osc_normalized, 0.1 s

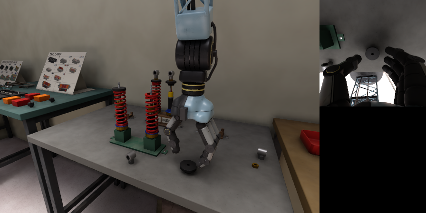R 572 -167 69, 0 0 -100, -16 -99 0, 64, tips 0 -45 176, 30 42 178, 0 43 178, -30 42 178. Camera 141 -244 343, 89 35 -30, 37 -93 0

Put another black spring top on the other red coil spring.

[-0.003, 0.001, -0.044, 0.000, 0.000, 0.000, 0.15, 0.000, 0.000, 0.000, 0.000, 0.000, 0.000, 0.000, 0.000, 0.000, 0.000, 0.000, 0.000]
